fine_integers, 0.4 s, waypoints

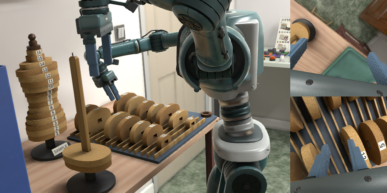R 475 -329 169, -36 -10 -93, -77 59 24, 33. L 316 327 468, 0 0 -100, 0 100 0, 110. Base. Camera 64 1143 654, 18 -94 -31, -98 -16 -8
47526,-32855,16915,12763,-24584,-1138,3305,31603,32669,46841,8,-31414,6,11000,0,0,0

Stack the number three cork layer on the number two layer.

49043,-43639,16493,13132,-21281,4557,3305,31600,32674,46847,9,-31415,3,11000,6,4,-2
